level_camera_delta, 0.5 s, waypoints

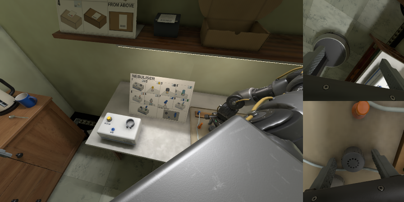R 411 727 366, 0 100 0, -12 0 99, 70. L -493 428 57, 0 100 0, -10 0 99, 110. Base. Head -31 50. Camera 750, 0 77 64, 100 0 0

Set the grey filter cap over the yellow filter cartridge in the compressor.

R500500500500500500462 B500500500
